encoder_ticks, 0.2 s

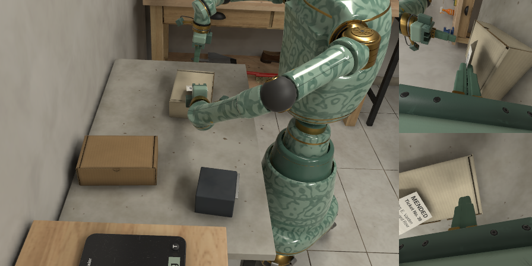R joints 74 47 -70 118 114 -122 124, 444 -205 146, 9 -3 -100, -27 -96 0, 0. L joints 91 28 -124 81 -142 -55 152, 482 -3 132, -13 -97 -19, 3 18 -98, 0. Torso joints 318. Base. Camera 751 1170 911, -19 -76 -63, -98 20 5
2896,2581,1251,3385,3346,655,3460,0,3087,2368,633,2965,433,1421,3776,0,318,0,0,2048

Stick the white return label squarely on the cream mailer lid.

2896,2581,1251,3386,3347,655,3461,0,3078,2254,628,2843,438,1336,3851,0,318,0,0,2048
